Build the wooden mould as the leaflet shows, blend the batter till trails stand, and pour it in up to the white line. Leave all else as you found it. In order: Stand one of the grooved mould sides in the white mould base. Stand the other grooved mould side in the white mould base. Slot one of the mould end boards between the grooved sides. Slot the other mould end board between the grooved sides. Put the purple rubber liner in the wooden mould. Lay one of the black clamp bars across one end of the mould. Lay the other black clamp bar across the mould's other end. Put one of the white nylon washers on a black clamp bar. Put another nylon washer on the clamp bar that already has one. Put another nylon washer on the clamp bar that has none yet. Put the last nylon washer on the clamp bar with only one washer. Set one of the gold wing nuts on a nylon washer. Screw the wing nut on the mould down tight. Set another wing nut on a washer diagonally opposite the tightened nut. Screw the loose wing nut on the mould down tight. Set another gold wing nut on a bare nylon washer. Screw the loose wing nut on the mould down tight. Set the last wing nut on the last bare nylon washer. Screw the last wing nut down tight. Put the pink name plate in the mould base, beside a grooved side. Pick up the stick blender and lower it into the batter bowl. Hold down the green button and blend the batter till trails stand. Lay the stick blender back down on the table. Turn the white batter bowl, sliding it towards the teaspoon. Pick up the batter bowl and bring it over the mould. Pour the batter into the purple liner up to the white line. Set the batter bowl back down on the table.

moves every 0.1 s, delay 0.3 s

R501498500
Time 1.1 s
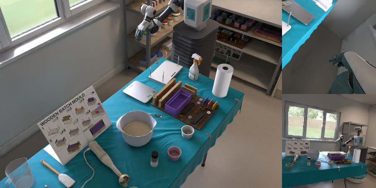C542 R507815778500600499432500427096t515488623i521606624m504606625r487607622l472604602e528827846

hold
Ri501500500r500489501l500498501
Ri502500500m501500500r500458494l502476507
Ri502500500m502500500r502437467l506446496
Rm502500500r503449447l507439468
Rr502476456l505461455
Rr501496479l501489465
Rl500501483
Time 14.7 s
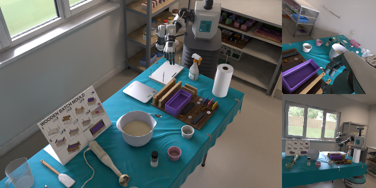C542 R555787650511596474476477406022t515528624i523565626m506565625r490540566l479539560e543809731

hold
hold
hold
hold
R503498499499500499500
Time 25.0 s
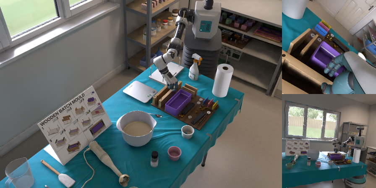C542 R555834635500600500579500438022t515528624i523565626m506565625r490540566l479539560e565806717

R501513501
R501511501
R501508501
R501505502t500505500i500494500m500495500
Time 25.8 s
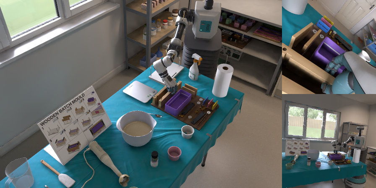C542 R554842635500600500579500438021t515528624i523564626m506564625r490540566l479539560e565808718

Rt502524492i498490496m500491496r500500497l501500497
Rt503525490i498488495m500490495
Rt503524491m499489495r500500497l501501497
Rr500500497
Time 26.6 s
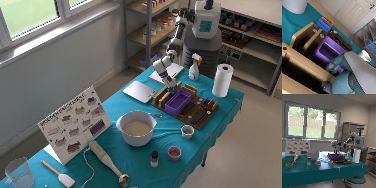C542 R554842635500600500579500438014t515532624i524561625m506561625r490540562l479540556e565808718

hold
Rr500501498l500501498
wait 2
R501493501i498487496r499501499l500501499
R501488501
R501474501
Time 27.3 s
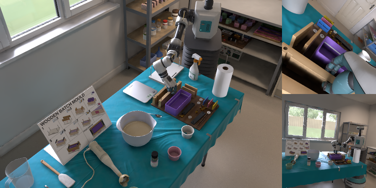C542 R554842635500600500579500438014t515532624i524561625m506561625r490541557l478541552e565808718

R500462502r500502499
R497450504500501500500
R491449508500503500500
R479456517500505500500
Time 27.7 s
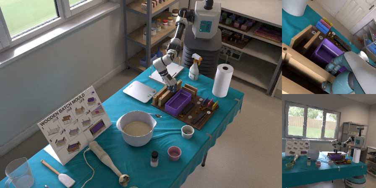C542 R554837635500600500579500438014t515532624i524561626m506561625r490542556l478542551e565807718

R468467527500508500500
R464476538500508500500
R468479546500508500500
R479481552
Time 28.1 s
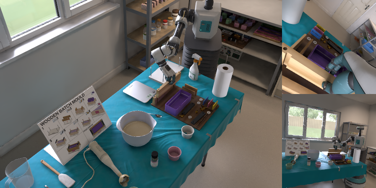C542 R548819639500600500576500435014t515532624i524561626m506561625r490543556l478542551e561802717

R491481556
R506484558
R517488558501497499500
R527493556501495499500
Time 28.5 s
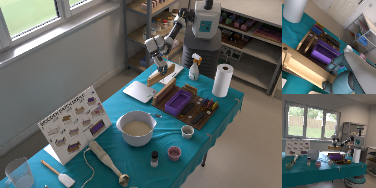C542 R537812657500600499569499428014t515532624i524561626m506561625r490543556l478542551e548809728

R533496554500494499500
R537498552500493499500
R539500551501492499500
R538503547501493499500
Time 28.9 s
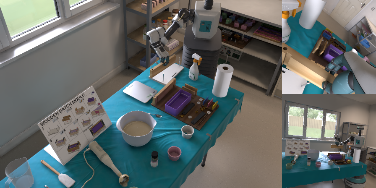C542 R543808679500600499572500431014t515532624i524561626m506561625r490543556l478542551e534815746

R534506542501494499500
R525509530501495499500
R515511517
R507509506
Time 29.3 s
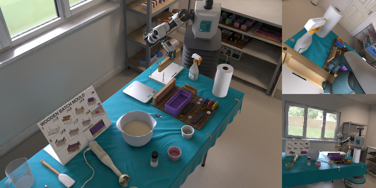C542 R557810698499600499578500438014t515532624i524561626m506561625r490543556l478542551e523813767

R503506501
hold
hold
hold
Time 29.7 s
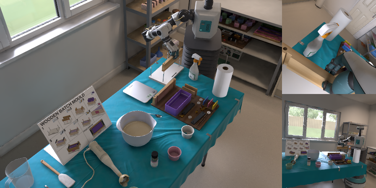C542 R562814704500600500580500441014t515532624i524561626m506561625r490543556l478542551e518809778

hold
hold
R502498500
R502499499
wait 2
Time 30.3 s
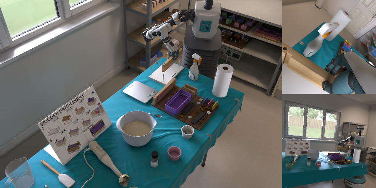C542 R562815704500600500580500440014t515532624i524561626m506561625r490543556l478542551e517809779

hold
R501498501499500499500
hold
R501500501500500499500
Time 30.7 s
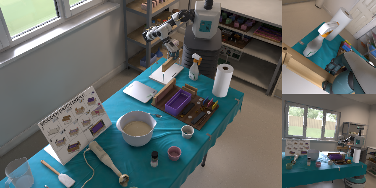C542 R562815704500600500580500440014t515532624i524561626m506561625r490543556l478542551e518810778

R502501501500500499500
R501502500500500499500i497486495m500490496
R501501501
R501501500
